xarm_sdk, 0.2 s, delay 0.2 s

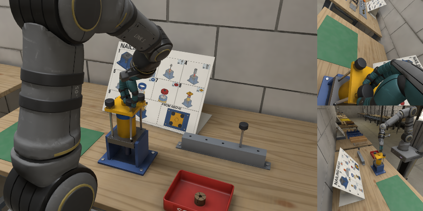R 460 82 233, 1 0 -100, 55 83 1, 20, tips 12 21 105, 20 54 105, 5 53 105. Base. Camera -177 -264 605, 82 33 -47, 38 -92 0
arm.set_servo_cartesian([459.9, 81.7, 233.2, 179.6, 0.3, 146.5])
arm.set_gripper_position(214)
arm.move_thumb(12.2, 20.6, 104.5)
arm.move_index(20.0, 53.6, 104.9)
arm.move_middle(5.3, 53.5, 105.0)
base.move(0.0, 0.0, 0.0)

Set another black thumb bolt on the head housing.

arm.set_servo_cartesian([460.0, 81.9, 231.3, 180.3, 0.6, 147.1])
arm.set_gripper_position(59)
arm.move_thumb(13.0, 38.7, 99.2)
arm.move_index(19.2, 46.3, 103.1)
arm.move_middle(4.9, 42.8, 100.3)
base.move(-0.1, -0.1, 0.0)
